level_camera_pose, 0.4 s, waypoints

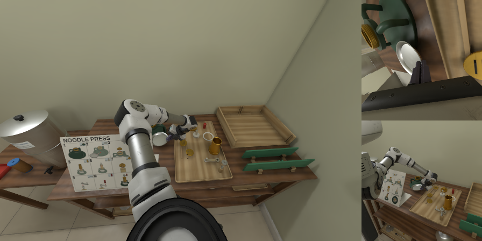R -85 654 511, -64 77 7, 76 64 -8, 2. Base. Camera 704, 0 69 73, 100 0 0
R479664378436577507576564492002 B500500500

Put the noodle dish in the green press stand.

R468665385435575511575566491000
